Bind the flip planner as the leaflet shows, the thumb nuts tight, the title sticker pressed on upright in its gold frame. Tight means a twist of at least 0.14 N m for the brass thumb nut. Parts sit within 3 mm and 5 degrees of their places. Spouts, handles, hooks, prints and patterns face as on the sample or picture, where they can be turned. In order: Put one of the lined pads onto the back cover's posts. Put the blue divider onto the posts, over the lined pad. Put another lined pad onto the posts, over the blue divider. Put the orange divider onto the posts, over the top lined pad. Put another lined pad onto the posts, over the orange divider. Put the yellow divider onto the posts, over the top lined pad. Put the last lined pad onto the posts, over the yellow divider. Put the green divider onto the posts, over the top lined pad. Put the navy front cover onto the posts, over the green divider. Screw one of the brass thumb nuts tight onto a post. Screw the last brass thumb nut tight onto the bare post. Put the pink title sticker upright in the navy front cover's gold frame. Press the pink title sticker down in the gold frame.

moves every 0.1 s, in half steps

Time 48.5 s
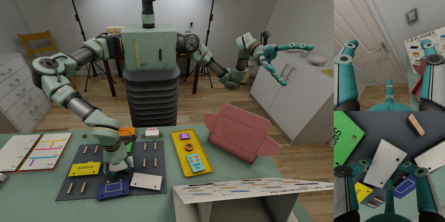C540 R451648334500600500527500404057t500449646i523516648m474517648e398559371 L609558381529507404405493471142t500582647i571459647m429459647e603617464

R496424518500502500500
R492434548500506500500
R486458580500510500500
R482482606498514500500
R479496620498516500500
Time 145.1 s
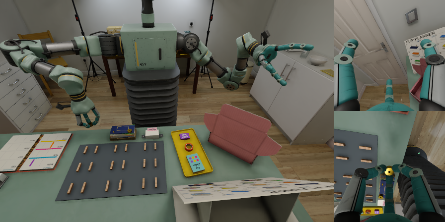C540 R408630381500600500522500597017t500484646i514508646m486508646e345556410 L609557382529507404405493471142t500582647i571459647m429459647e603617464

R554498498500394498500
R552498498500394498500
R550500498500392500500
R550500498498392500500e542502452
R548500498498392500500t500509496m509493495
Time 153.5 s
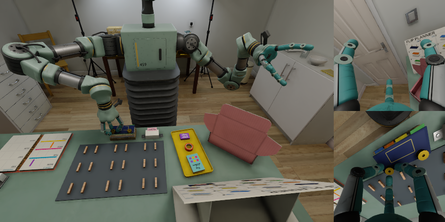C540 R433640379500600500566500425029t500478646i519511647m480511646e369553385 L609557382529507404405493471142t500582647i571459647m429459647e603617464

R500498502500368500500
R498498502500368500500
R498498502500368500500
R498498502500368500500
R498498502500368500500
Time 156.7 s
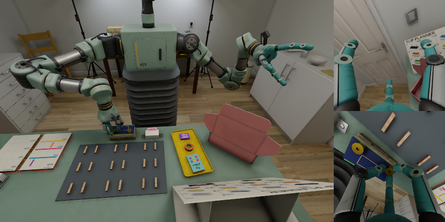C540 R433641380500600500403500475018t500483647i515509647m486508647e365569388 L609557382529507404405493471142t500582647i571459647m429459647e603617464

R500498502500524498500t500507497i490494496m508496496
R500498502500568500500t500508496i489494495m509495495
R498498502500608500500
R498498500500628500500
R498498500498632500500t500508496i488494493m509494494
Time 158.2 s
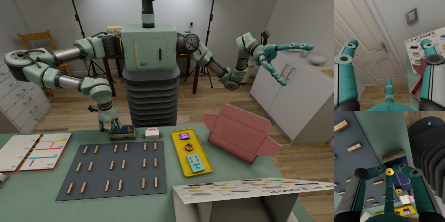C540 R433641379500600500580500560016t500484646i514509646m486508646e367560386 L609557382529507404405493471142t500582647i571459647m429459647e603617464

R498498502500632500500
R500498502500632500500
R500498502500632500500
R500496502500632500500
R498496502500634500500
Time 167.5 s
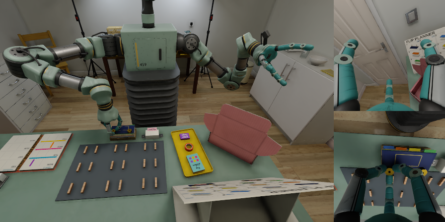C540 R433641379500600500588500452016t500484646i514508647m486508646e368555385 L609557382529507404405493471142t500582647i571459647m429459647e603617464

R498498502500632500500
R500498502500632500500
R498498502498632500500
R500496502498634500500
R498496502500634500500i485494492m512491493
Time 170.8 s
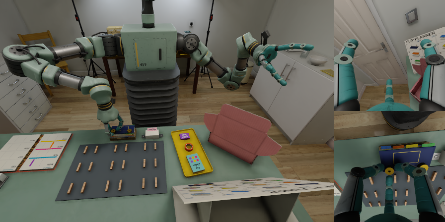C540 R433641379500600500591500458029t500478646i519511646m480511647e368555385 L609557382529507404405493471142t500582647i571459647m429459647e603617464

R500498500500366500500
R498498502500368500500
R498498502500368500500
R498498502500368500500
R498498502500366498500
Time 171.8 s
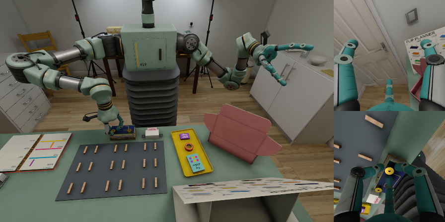C540 R433640379500600500492500600029t500478646i519511646m480511647e366562387 L609557382529507404405493471142t500582647i571459647m429459647e603617464

R498498502500368500500
R498498502500366500500
R498500502500366500500
R498500502500368500500
R498500502500368500500
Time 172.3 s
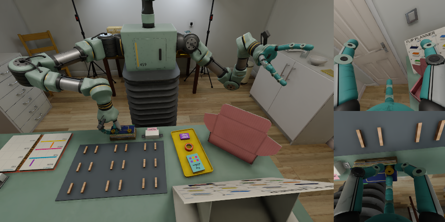C540 R433641379500600500410500543029t500478646i519511646m480511647e365566387 L609557382529507404405493471142t500582647i571459647m429459647e603617464

R498500502500368500500
R500498502500392500500
R500498502500436500500
hold
hold
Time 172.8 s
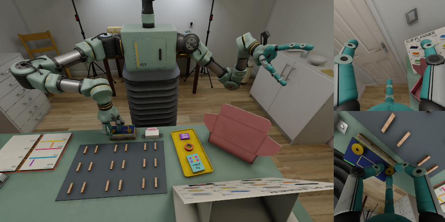C540 R433641379500600500403500474029t500478646i519511646m480511647e365569388 L609557382529507404405493471142t500582647i571459647m429459647e603617464

hold
Rt500503500i497498500m504498500
Rt500504500i496498500m505498500
Ri496498500m505498500
Rt500504501i496497500m505497500
Rt500504501i496497500m501499500
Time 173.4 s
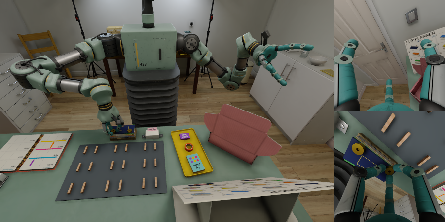C540 R433641379500600500403500475020t500482646i516509647m484509647e365569388 L609557382529507404405493471142t500582647i571459647m429459647e603617464

Rt500500501i499499500m502499499
Rt500503498i494497497m507496497
R498500502t500507496i490494494m512493494
R498500502500508498500t500507496
R498498502500546498500
R498498502500590500500m510495495
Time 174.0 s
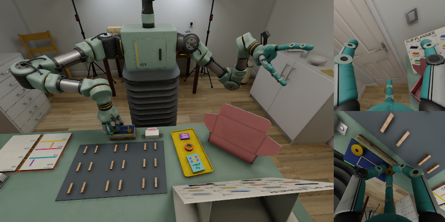C540 R433641379500600500401500483017t500484646i515508646m486508647e364569388 L609557382529507404405493471142t500582647i571459647m429459647e603617464

R500498502500622500500i491496496
R500498500500630500500t500507497i489496495m509494495
R500498500500632500500t500508496i488496494m511493494
R498498500500632500500t500509495i486495493m512492493
R498498502500634500500t500510495m513491493
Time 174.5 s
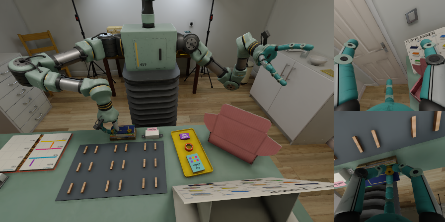C540 R433641379500600500432500573017t500484646i515508646m486509647e365566387 L609557382529507404405493471142t500582647i571459647m429459647e603617464

R498496502500634500500i486494493
R500496502500632500500
R498498502500632500500
R498498502500632500500
R498496502500632500500
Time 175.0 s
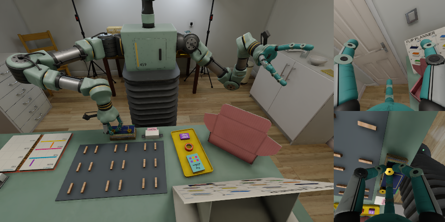C540 R433641379500600500529500596017t500484646i514508646m486508647e366562387 L609557382529507404405493471142t500582647i571459647m429459647e603617464

R500496502500632500500
R500498502500634500500
R498498502500634500500
R498496502500632500500
R498496502500632500500
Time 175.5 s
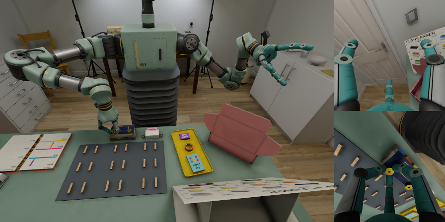C540 R433641379500600500597500523017t500484646i515508646m486508647e367559386 L609557382529507404405493471142t500582647i571459647m429459647e603617464

R500496500500632500500
R500498500500632500500
R498498502500632500500
R498498502500634500500
R498496502500634500500i486495493m512491493
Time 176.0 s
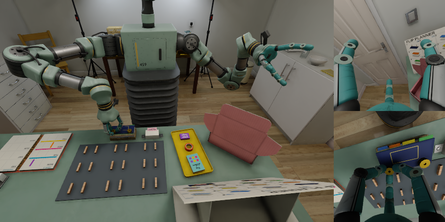C540 R433641379500600500569500427017t500484646i515508646m487508647e369555385 L609557382529507404405493471142t500582647i571459647m429459647e603617464

R500496500500634498500
R500496502500632498500
R500498502500632500500
R500496502500632500500
R500496500500632500500
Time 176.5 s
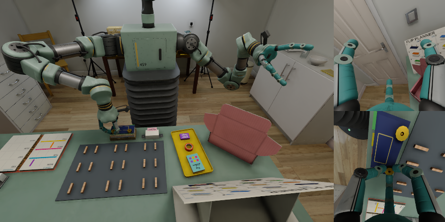C540 R433641379500600500472500404017t500484646i514508646m486508647e370551384 L609557382529507404405493471142t500582647i571459647m429459647e603617464

R498496502500624500500
R498498502500586500500
R498498502500542500500
hold
hold
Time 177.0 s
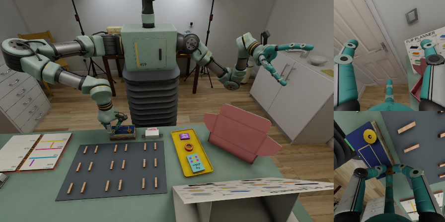C540 R433641379500600500423500436017t500484646i514508646m486508647e371549384 L609557382529507404405493471142t500582647i571459647m429459647e603617464

hold
Rt500505498i493498497m506495497
Rt500501500i499500500m501500500
Rt500499500i501501500m499501500
Rt500498500i502501500m498501500
Rt500497499i503502499m497502499
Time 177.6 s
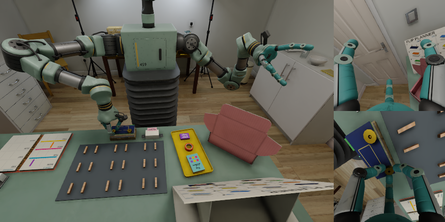C540 R433641379500600500423500436021t500481646i516509646m484509647e371549384 L609557382529507404405493471142t500582647i571459647m429459647e603617464

Ri503502500
Rm497502500
Rt500499500
R498496502500476500500t500499501
R498496502500432500500t500499501
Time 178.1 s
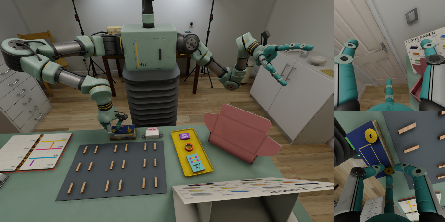C540 R433641379500600500429500430027t500479646i519511646m481511647e371549384 L609557382529507404405493471142t500582647i571459647m429459647e603617464

R500496502500392500500t500499501i501501500
R500496504500372500500
R498498502500368500500
R498498502500368498500
R498498502500368500500
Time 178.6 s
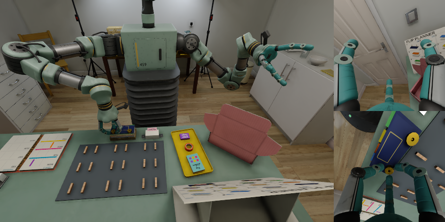C540 R433641379500600500520500402029t500478647i519511646m481511647e370552385 L609557382529507404405493471142t500582647i571459647m429459647e603617464

R498498502500368500500
R498498502500368500500
R500498502500368500500
R500498502500368500500
R500498502500366500500
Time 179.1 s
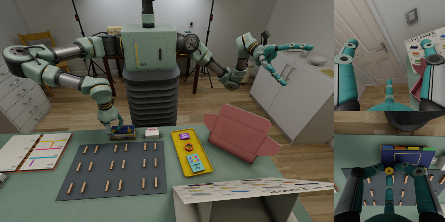C540 R433640379500600500595500468029t500478647i519511646m481511647e368555385 L609557382529507404405493471142t500582647i571459647m429459647e603617464

R498498502500366500500
R498498502500368500500
R498498502500368500500
R498498502500368500500
R498498502500368500500
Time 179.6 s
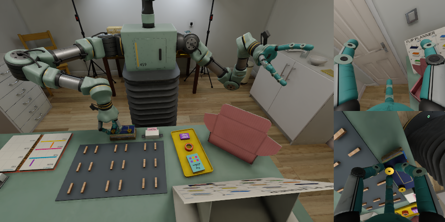C540 R433640379500600500575500566029t500478647i520511646m481511647e367559386 L609557382529507404405493471142t500582647i571459647m429459647e603617464

R498498502500368500500
R500498502500368500500
R500498500500366498500
R498498502500366498500
R498498502500368500500
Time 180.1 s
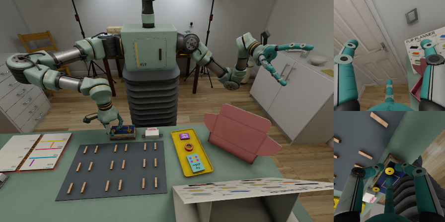C540 R433640379500600500481500598029t500478647i520511646m481511647e366563387 L609557382529507404405493471142t500582647i571459647m429459647e603617464

R498498502498368500500
R500498502498368500500
R500498502500368500500
R498500502500368500500
R498500502500368500500
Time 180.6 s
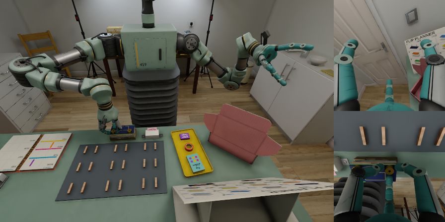C540 R433641379500600500406500533029t500478647i520511646m481511647e365567387 L609557382529507404405493471142t500582647i571459647m429459647e603617464

R498500502500368500500
R500500502500392500500
R498498502500436500500
R498498502
hold
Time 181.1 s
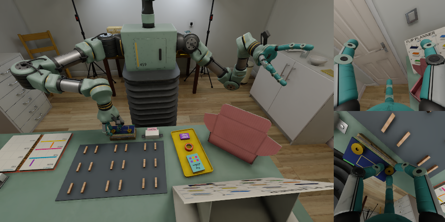C540 R433641379500600500403500475029t500478647i519511646m481511647e365570388 L609557382529507404405493471142t500582647i571459647m429459647e603617464

hold
Rt500505500i497498500m504498500
Ri496498500m505497500
Rt500506500i496498500m505497500
Ri496498500m505497500
Rt500500499i496498500m501500499
Rt500503499i500499500m503499499
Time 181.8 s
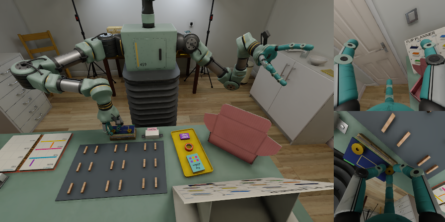C540 R433641379500600500403500475020t500482647i515509647m485509647e365570388 L609557382529507404405493471142t500582647i571459647m429459647e603617464

Rt500509496i493496496m509494495
Rt500514494i487492492m516490491
R498498502500508500500m515491492
R498498500500548500500
R498498500500594500500
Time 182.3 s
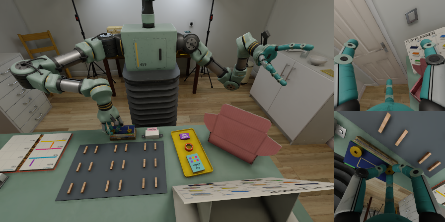C540 R433641379500600500400500491016t500484647i515508646m487508647e365569388 L609557382529507404405493471142t500582647i571459647m429459647e603617464

R500498500498626500500i488494494
R498498500498636500500t500513494i486493492m515490491
R498498500498638500500t500515493i484492491m516488490
R498496500500638500500t500516492i482491489m518487488
R498496502500638500500i482491490
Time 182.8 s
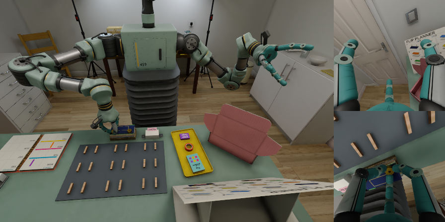C540 R433641379500600500444500583016t500485646i514508646m487508647e365566387 L609557382529507404405493471142t500582647i571459647m429459647e603617464

R498496502500640500500
R498498502500640500500
R498498502500638500500
R498498502500638500500
R500496502500638500500
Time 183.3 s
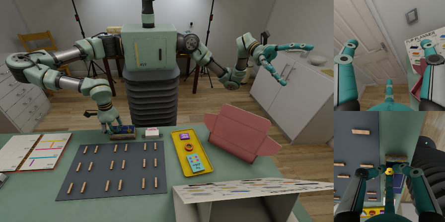C540 R433641379500600500548500588016t500485646i514508646m487508646e366562387 L609557382529507404405493471142t500582647i571459647m429459647e603617464

R500496502500638500500
R500496502500638500500
R498496502500640500500
R498496502500632500500
R498498502500590500500
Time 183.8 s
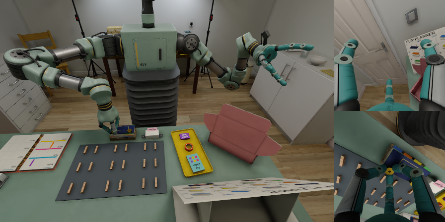C540 R433641379500600500600500501016t500485646i514508646m487508646e367558386 L609557382529507404405493471142t500582647i571459647m429459647e603617464

R500498502500544500500
Rt500513494i484493492m515488491
Rt500511495i487495493m512489493
hold
R498496502500506500500
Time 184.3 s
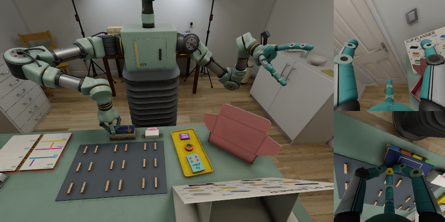C540 R433641379500600500600500490016t500484647i514509646m486508647e368557386 L609557382529507404405493471142t500582647i571459647m429459647e603617464

R498496502500538500500
R498496502500576500500
R500498502498600500500
R500496502498602500500
R500496502500572500500
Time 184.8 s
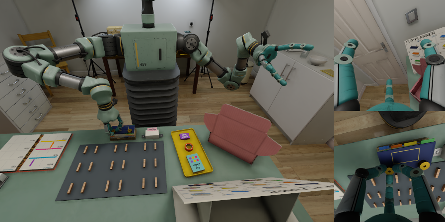C540 R433641379500600500576500435016t500484647i514508646m486508647e369555385 L609557382529507404405493471142t500582647i571459647m429459647e603617464

hold
hold
Rt500513494i485494492m514488491
Rt500514493i483493491m516487490
Rt500516492i481492489m517486488
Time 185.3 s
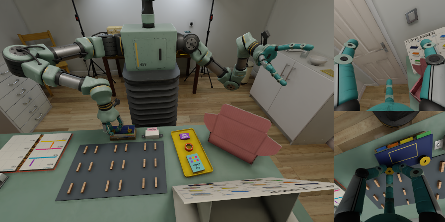C540 R433641379500600500571500429016t500484647i514508646m487508647e369555385 L609557382529507404405493471142t500582647i571459647m429459647e603617464

hold
R498498502500522500500
R498498502500558500500
R498498500498592500500t500511495i487495494m511489493
R498496500498608500500
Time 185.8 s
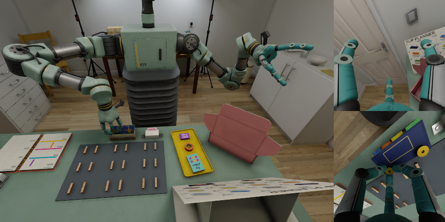C540 R433641379500600500539500408016t500484647i515508646m487508647e369554385 L609557382529507404405493471142t500582647i571459647m429459647e603617464

R498496502500590498500
R500496502500554498500t500512494i484496492m511487492
Rt500514493i481497491m512485491
Rt500515492i479496489m514484489
Rt500516492i479495489m514483489
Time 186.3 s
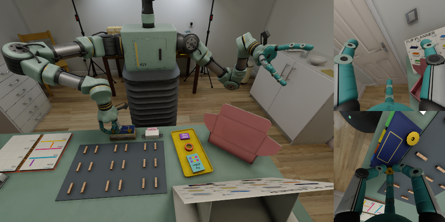C540 R433641379500600500508500400016t500485647i515507646m488509646e369552385 L609557382529507404405493471142t500582647i571459647m429459647e603617464

hold
R498498500500518500500i479495489
R498498500500550500500
R500498500500578500500
R500496502500590500500
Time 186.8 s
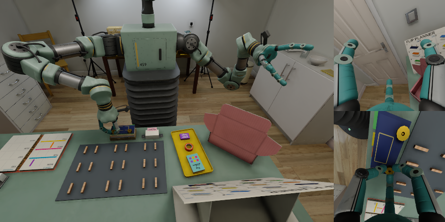C540 R433641379500600500476500403016t500485647i515507646m488509646e370552385 L609557382529507404405493471142t500582647i571459647m429459647e603617464

R500496502500576500500
R498496502500546500500i478496489m514482488
hold
hold
Ri478497489m513481489
hold
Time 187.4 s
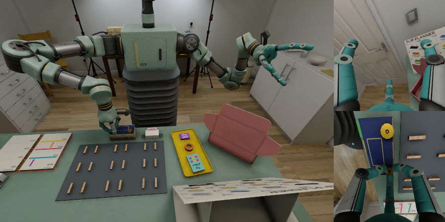C540 R433641379500600500451500413016t500484647i515507646m488509646e370550384 L609557382529507404405493471142t500582647i571459647m429459647e603617464

R500498500498518500500
R500498500498548500500
R500498502500558500500
R498496502500540500500t501515492i477498489m513480488
hold
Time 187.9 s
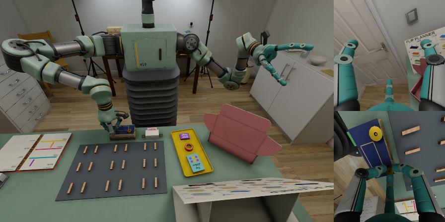C540 R433641379500600500430500428016t500484647i515507646m488509647e371549384 L609557382529507404405493471142t500582647i571459647m429459647e603617464

hold
hold
Rt500508496i489497495m508492495
Rt500501500i499500500m501500500
Rt500499500i501501500m499500500
Rt500497500i501502500m497500500
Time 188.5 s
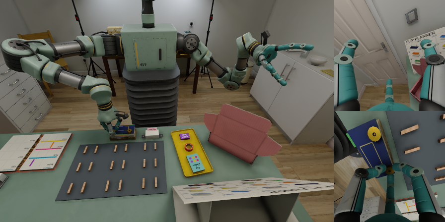C540 R433641379500600500429500429019t500483647i517506646m488511647e371549384 L609557382529507404405493471142t500582647i571459647m429459647e603617464

Rt500497499i502503499m496500499
Rt500496499i504503500m494502499
Ri502503501m495501500
hold
R500492502
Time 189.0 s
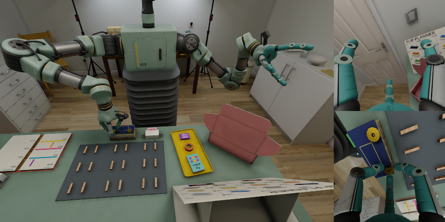C540 R433641379500600500429500429029t500478646i520510647m481512646e371549384 L609557382529507404405493471142t500582647i571459647m429459647e603617464

R500480502
R500462502
R498448502
R498438502
R498432502
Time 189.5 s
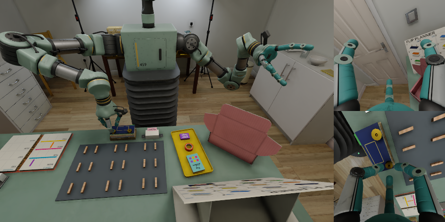C540 R433632379500600500429500429029t500478646i520511647m481512647e370543386 L609557382529507404405493471142t500582647i571459647m429459647e603617464

R498434502
R498446502
R498464504
hold
hold
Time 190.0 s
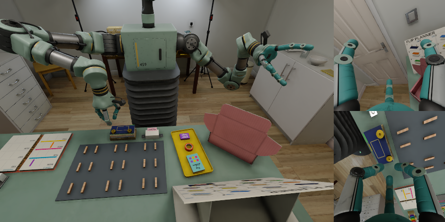C540 R433622379500600500429500429029t500478646i520511647m481512647e369535390 L609557382529507404405493471142t500582647i571459647m429459647e603617464

hold
hold
B496495501
B490487503
R496498504 B482478506
B475469508
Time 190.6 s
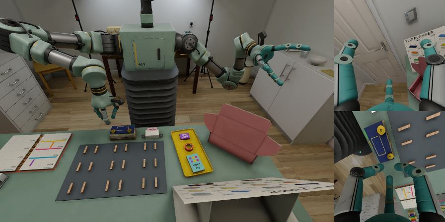C540 R430622382499600500430500429029t500478646i520511647m481512647e365535392 L606558385529508405405492470142t500582647i571459647m429459647e598617468

B469461510
B465454512
B461450513
B459447513
B458446514
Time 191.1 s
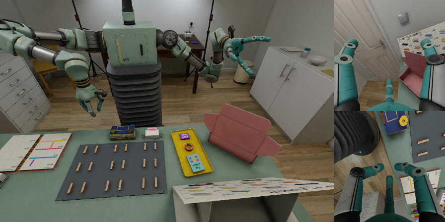C540 R407622396500600500433500426029t500478646i520511647m481512647e342535402 L583557407533507406406493466142t500582647i571459647m429459647e573617488

B459446514
B460449513
B464453511
B468459510
B474467509
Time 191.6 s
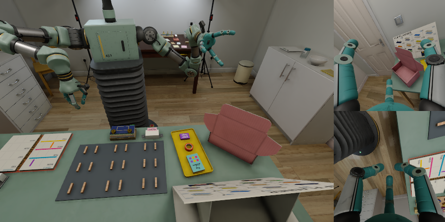C540 R382622409500600500436500423029t500478646i520511647m481512647e318535412 L557557428538507408408493462142t500582647i571459647m429459647e544617508

B480475507
B487484504
hold
hold
hold
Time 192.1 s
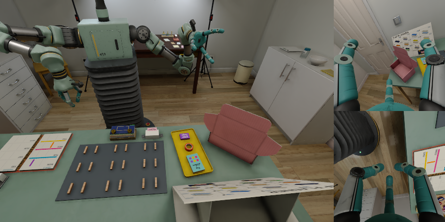C540 R375622412500600500437500422029t500478646i520511647m481512647e311535415 L550557434539507408408493461142t500582647i571459647m429459647e535617514

hold
hold
hold
hold
hold
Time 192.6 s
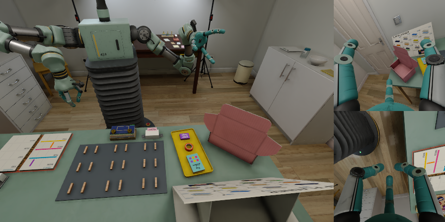C540 R375622413500600500437500422029t500478646i520511647m481512647e311535415 L550557434539507408408493461142t500582647i571459647m429459647e535617515

hold
hold
hold
hold
Lt500492500i493504500m507504500
Lt500488500i489506500m511506500
